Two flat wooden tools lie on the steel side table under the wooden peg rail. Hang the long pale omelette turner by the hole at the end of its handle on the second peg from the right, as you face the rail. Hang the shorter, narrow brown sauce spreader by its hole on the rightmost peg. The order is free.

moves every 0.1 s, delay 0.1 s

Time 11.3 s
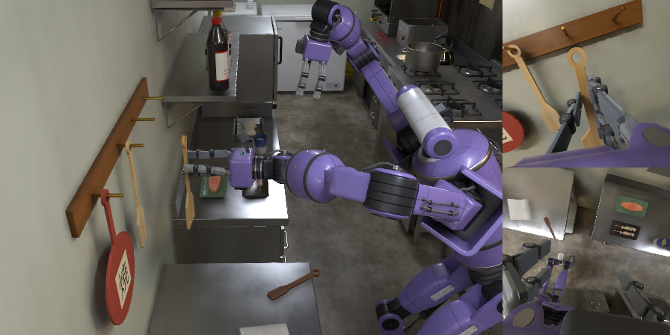C531 R544637603480598500501501600128e601626654 L459654514400501506506504600017e568631445

L500493499
hold
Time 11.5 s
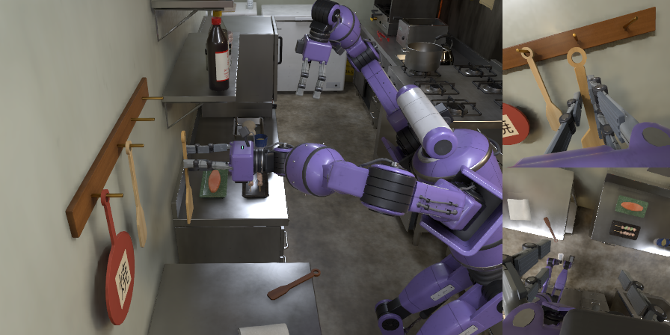C531 R544637603480598500501501600128e601626654 L459651514400500501501501600017e568631446

L500499500500500500500
hold
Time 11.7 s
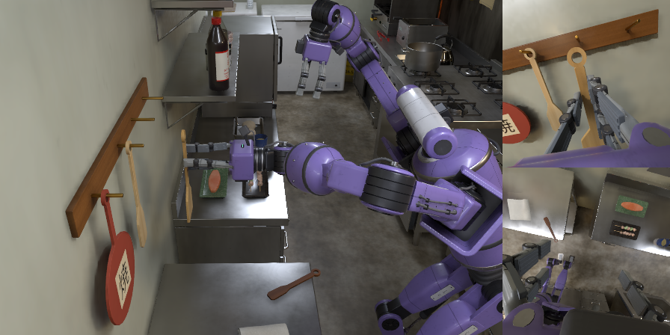C531 R544637603480598500501501600128e601626654 L459651514400500501501501600017e568631446

hold
hold
hold
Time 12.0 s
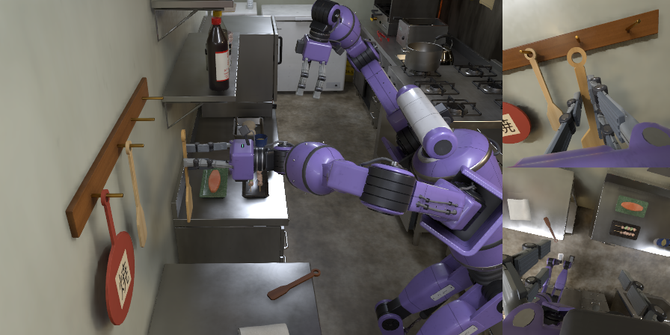C531 R544637603480598500501501600128e601626654 L459651514400500501501501600017e568631446

L497497501
L494494501
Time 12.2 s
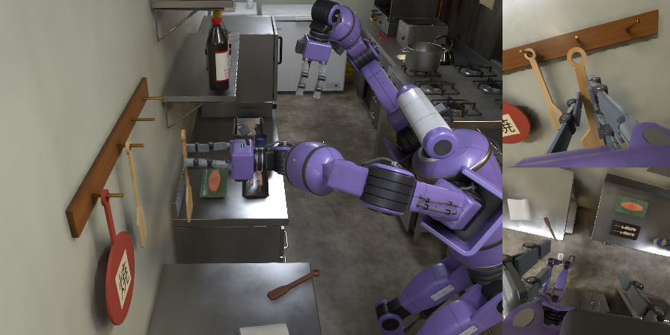C531 R544637603480598500501501600128e601626654 L459651514400500501501501600017e568631446

L490488501
L486484502
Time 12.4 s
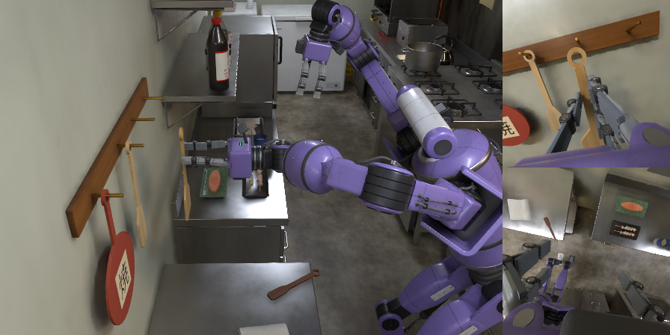C531 R544637603480598500501501600128e601626654 L457648514400500501501501600017e567630447

L482481502
L480481502
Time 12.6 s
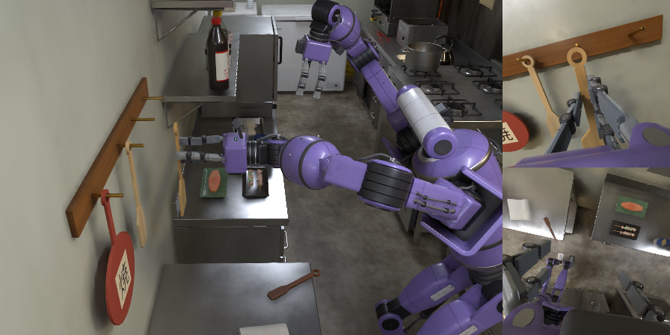C531 R544637603480598500501501600128e601626654 L453644515400500501501501600017e567630449

L481485501
L482491500
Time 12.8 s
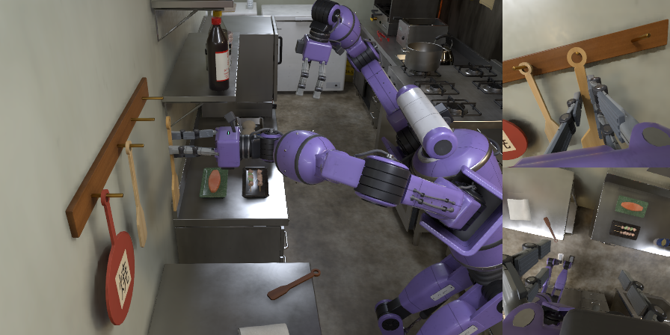C531 R544637603480598500501501600128e601626654 L448641515400500501501501600017e566629452

L483496500
L483499500
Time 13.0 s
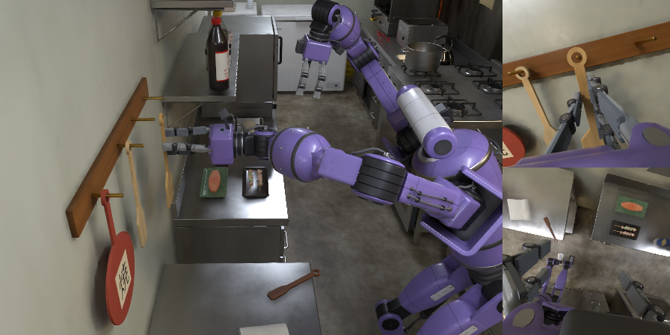C531 R544637603480598500501501600128e601626654 L444640515400500501501501600017e564630454

L483500500e493501512
L483500500
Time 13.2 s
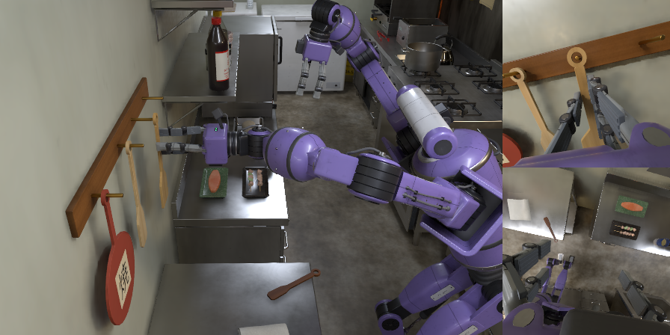C531 R544637603480598500501501600128e601626654 L440640515400500501501501600017e563630456

L484500500
L486502500
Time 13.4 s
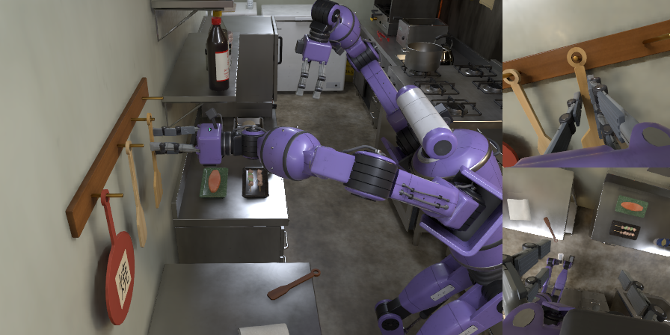C531 R544637603480598500501501600128e601626654 L437640515400500501501501600017e561631458

L489502500
L493502500
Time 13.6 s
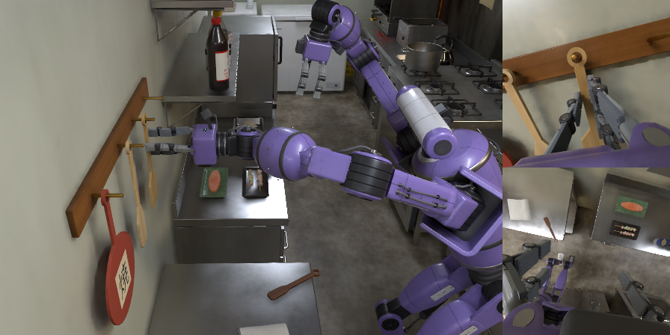C531 R544637603480598500501501600128e601626654 L434640515400500501501501600017e560632460

L496502500
L498501499
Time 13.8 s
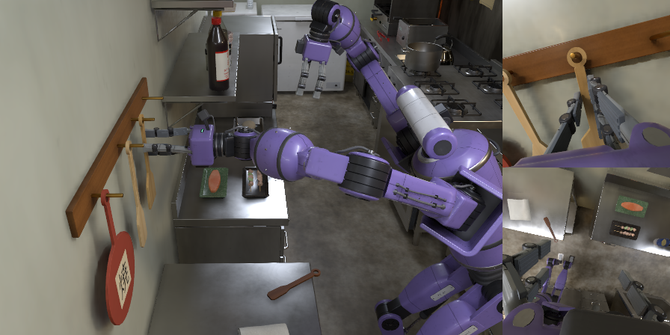C531 R544637603480598500501501600128e601626654 L433641515400500501501501600017e559632461

hold
L500500500
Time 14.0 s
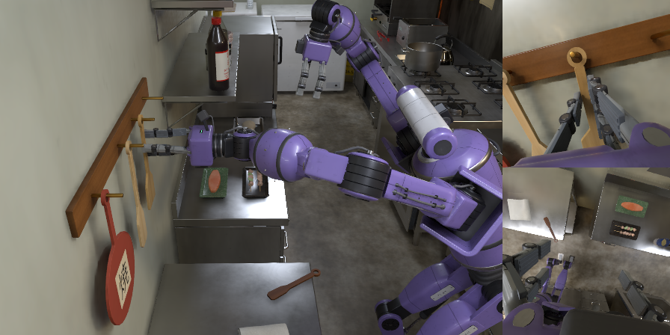C531 R544637603480598500501501600128e601626654 L433641515400500501501501600017e559633461

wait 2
L500500500500499500540
L500500500500499500540
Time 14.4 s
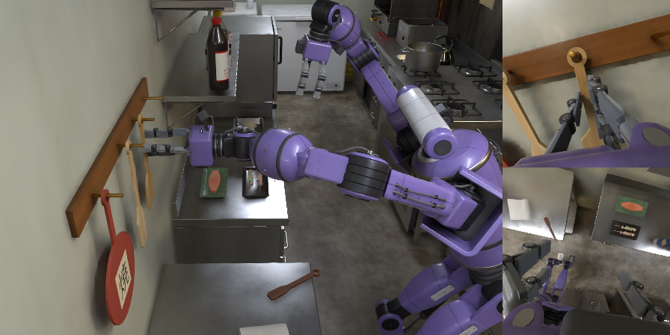C531 R544637603480598500501501600128e601626654 L433641515400500501501501600017e559633461

L500500500500500500540
L500500500500500500540
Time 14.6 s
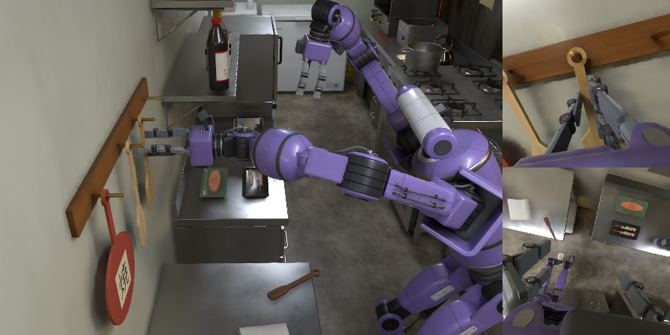C531 R544637603480598500501501600128e601626654 L433641515400500500500501600017e559633461

L500500500500500500540
hold
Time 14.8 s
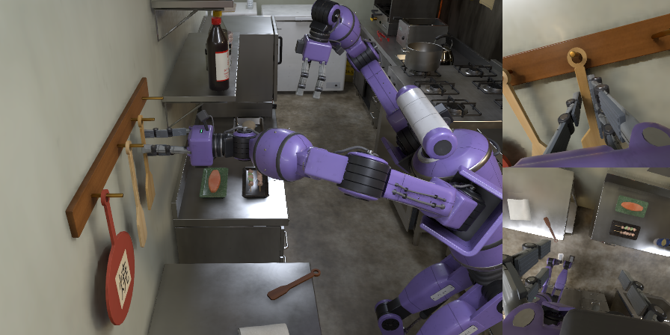C531 R544637603480598500501501600128e601626654 L433641515400500500500501600034e559633461

hold
hold
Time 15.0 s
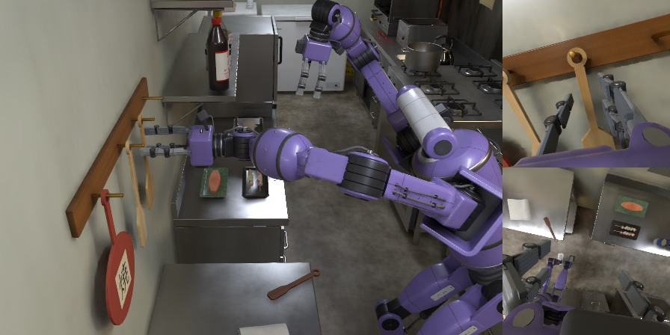C531 R544637603480598500501501600128e601626654 L433641515400500501501501600057e559633461

L501500500
L505500500
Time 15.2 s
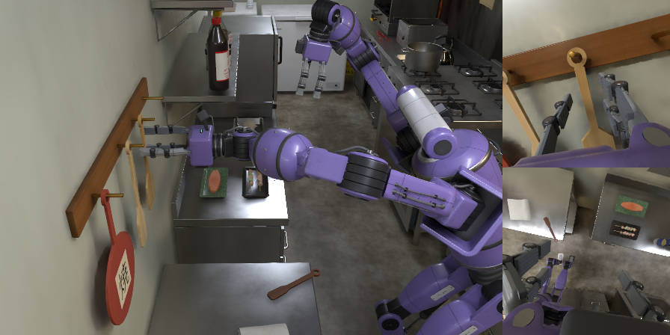C531 R544637603480598500501501600128e601626654 L433641515400500501501501600057e559633461

L510500500
L519500500
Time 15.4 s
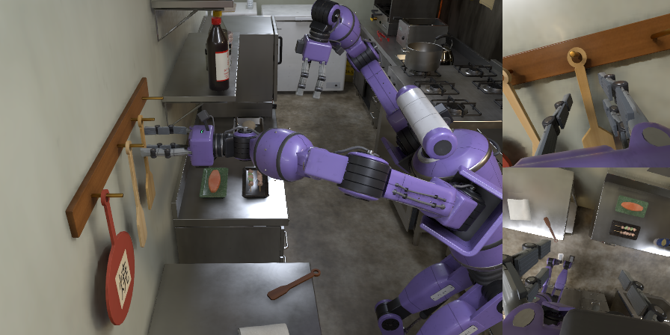C531 R544637603480598500501501600128e601626654 L434641515400500501501501600058e560632460

L527500499
L532500500
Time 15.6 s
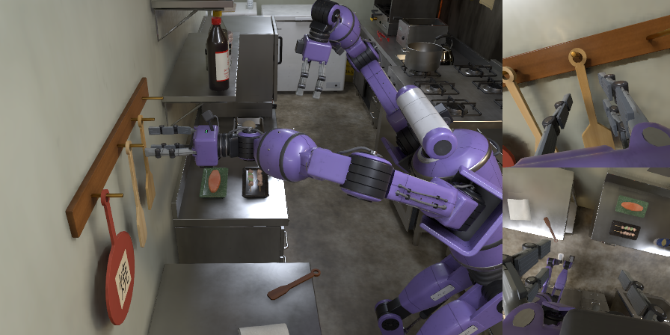C531 R544637603480598500501501600128e601626654 L439641515400500501501501600057e562631456

L531499500
L523499500e511493490
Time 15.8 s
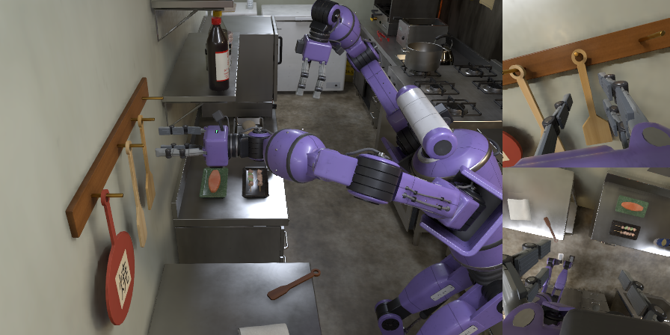C531 R544637603480598500501501600128e601626654 L447641515400500501501501600057e565630452

L513500500e507494495
L506501501
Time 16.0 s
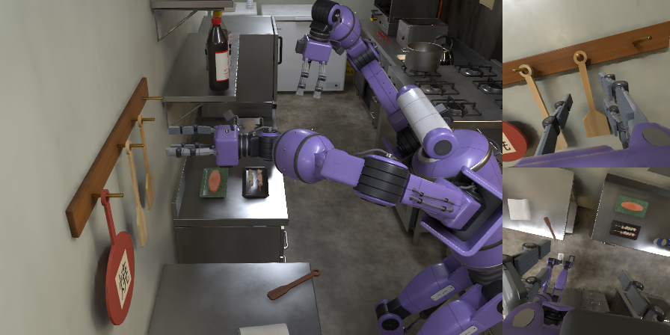C531 R544637603480598500501501600128e601626654 L451641515400500501501501600057e567628451

hold
hold
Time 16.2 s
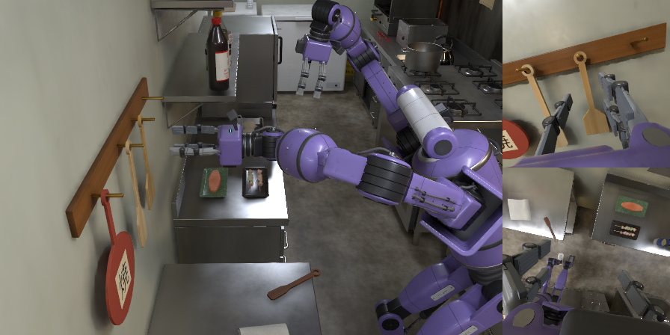C531 R544637603480598500501501600128e601626654 L452641515400500501501501600057e567628451

hold
L502505501498503500500
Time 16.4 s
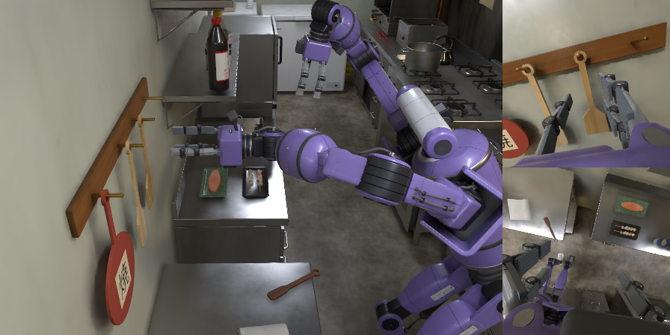C531 R544637603480598500501501600128e601626654 L452641515400500501501501600057e567628451

L506511503496506499500
L511522505493511499500
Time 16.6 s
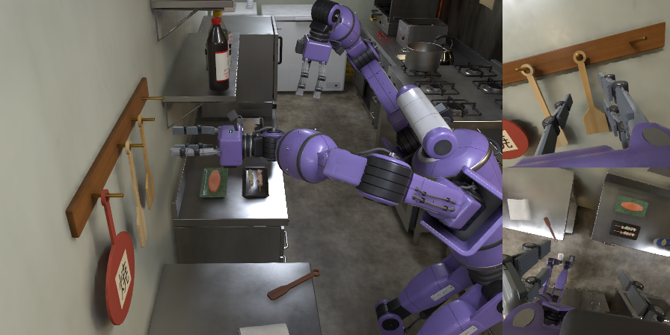C531 R544637603480598500501501600128e601626654 L453643516400500504504503600057e568629449

L516531508490515498500
L521540509487519498500
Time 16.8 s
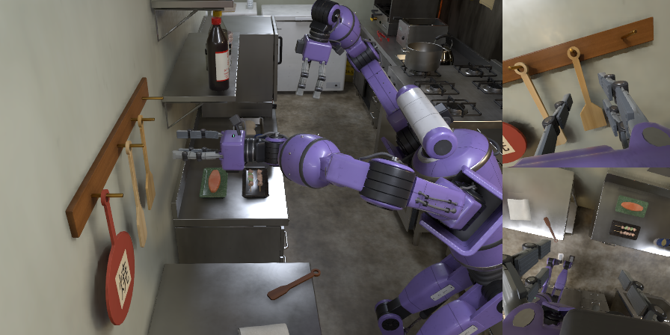C531 R544637603480598499501501600128e601626654 L455648517401502513513509599057e569631444

L525544511485522497500
L527548511484523497500
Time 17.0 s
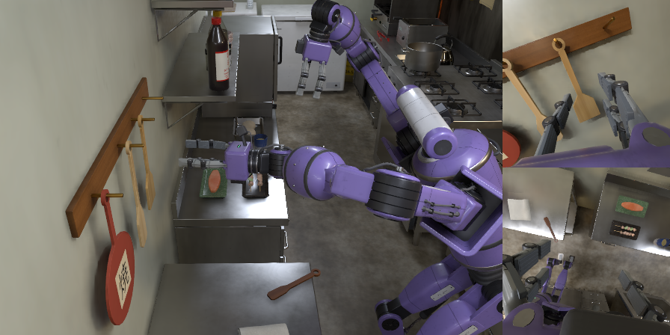C531 R544637603480598499501501600128e601626654 L460657519404505527527519594057e572635437

L528547511483523497500
L529548511483522496500
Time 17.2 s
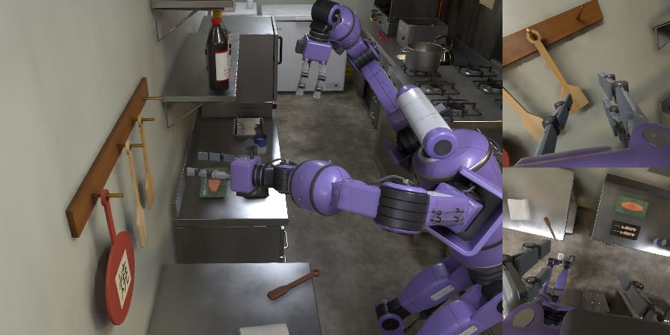C531 R544637603480598499501501600128e601626654 L467668521410511542543529585057e575638432

L529548510482522495500
L530547510482522495500
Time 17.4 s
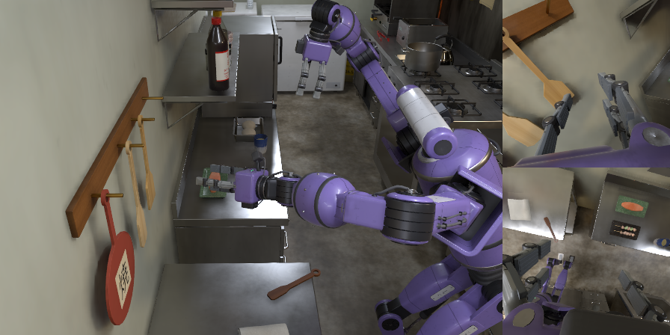C531 R544637603480598499501501600128e601626654 L473678524418520554557538573058e577640430

L531546509482521495500
L531546508481520495500
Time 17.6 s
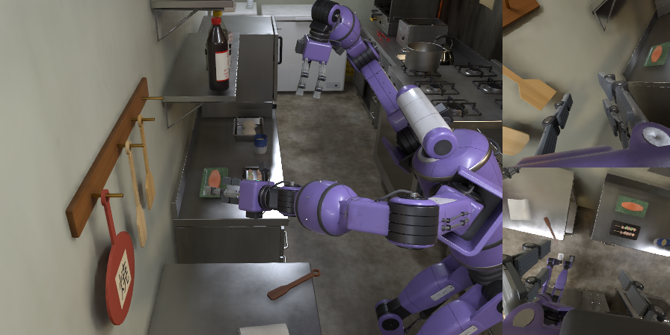C531 R544637603480598499501501600128e601626654 L480688526428531563569545557058e578639429

L531546508480520495500
L531545508480520495500
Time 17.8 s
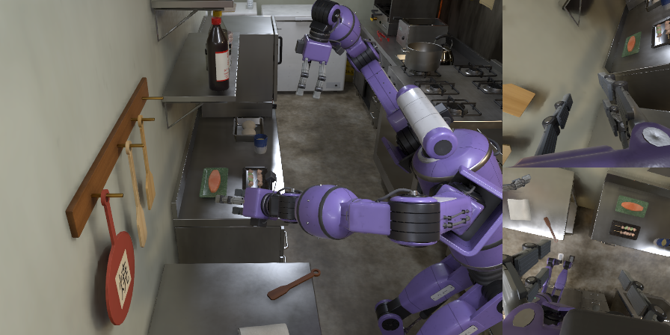C531 R544637603480598500501501600128e601626654 L487698527439542567578550539057e577636431

L530544506480519495500
L529542505480518495500
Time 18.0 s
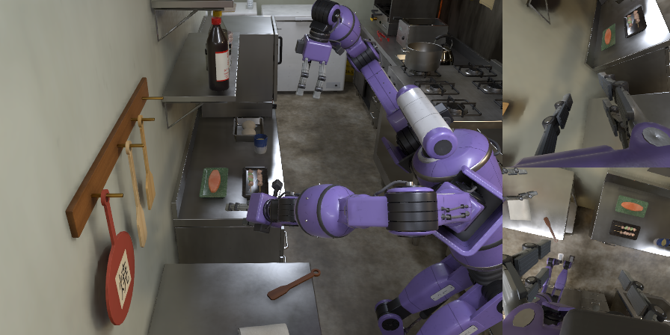C531 R544637603480598500501501600128e601626654 L494708529451554568583552519057e575633436

L529540505479518495500
L529540505479518495500e485484535
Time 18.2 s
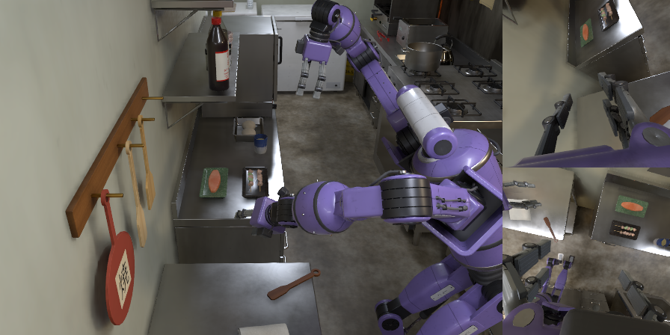C531 R544637603480598500501501600128e601626654 L500717530462566565586550499058e573628442

L530540504479518495500e483491534
L530541503478518495500e482493536
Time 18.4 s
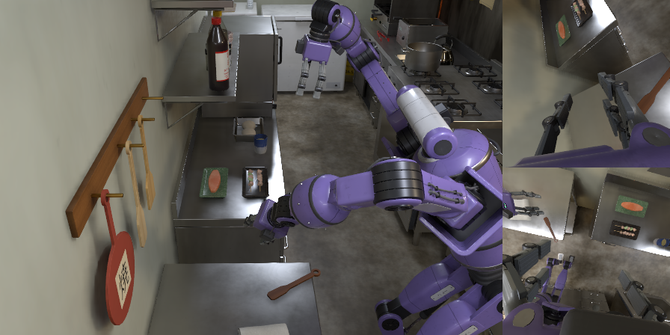C531 R544637603480598500501501600128e601626654 L507726531473577558586546479057e569626449

L530540503478518496500e481495539
L531540502478518496500e481498541
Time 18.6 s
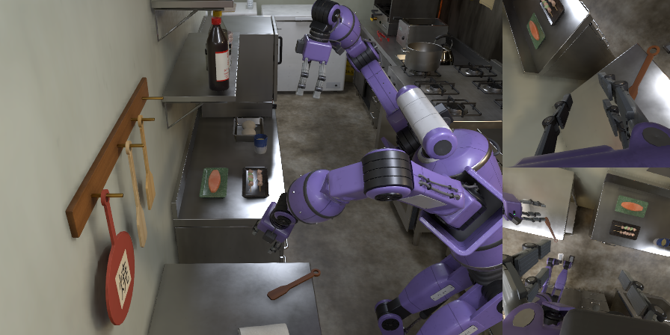C531 R544637603480598500501501600128e601626654 L513735531483586548583538460057e565625458

L531539502478518497500e481502543
L530539501478518497500e481506544
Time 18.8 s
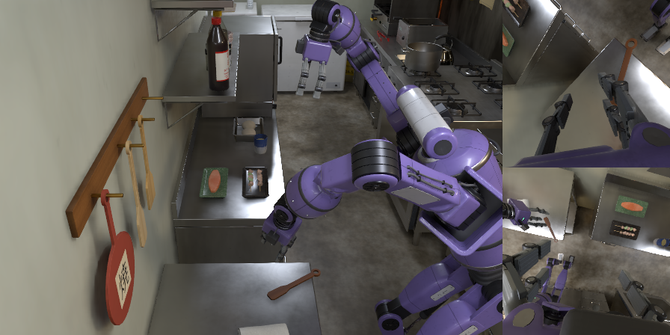C531 R544637603480598500501501600128e601626654 L520744531491593535577528443057e561626467

L530539501479518497500e481511544
L528537502482516498500e482517537
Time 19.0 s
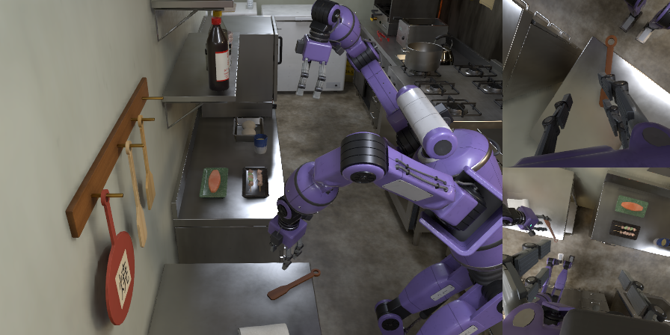C531 R544637603480598500501501600128e601626654 L527753531497598519569516429057e557628477

L526534501485513499500e483521528
L521528501491509499500e487519518
